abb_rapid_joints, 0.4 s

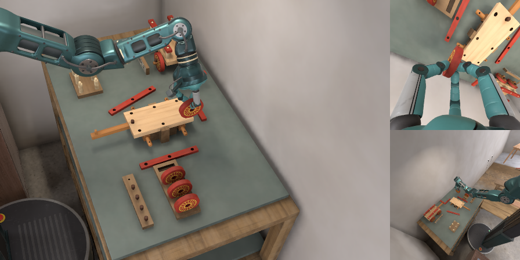R joints 6 51 58 -35 -96 -104, 648 -106 1053, 10 8 -99, -5 100 7, 12, tips 0 -21 153, 9 5 151, -10 6 150. Torso joints 789. Base. Camera 235 -985 2040, 29 58 -76, 92 -37 7
MoveAbsJ [5.6,50.7,58.3,-34.9,-96.4,-104.1], vmax, fine, tool0;
g_MoveTo 12.3;
Set_thumb [0.0,-20.9,152.8];
Set_index [9.1,5.3,150.8];
Set_middle [-10.2,5.9,149.7];
Set_torso [789.4];
Set_base [0.0,0.0,0.0];

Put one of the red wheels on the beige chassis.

MoveAbsJ [5.6,50.7,58.2,-34.9,-96.2,-104.0], vmax, fine, tool0;
g_MoveTo 0.0;
Set_thumb [0.0,-6.0,145.9];
Set_index [6.9,-3.8,147.5];
Set_middle [-11.1,-1.2,148.4];
Set_torso [742.2];
Set_base [-0.2,0.0,0.0];
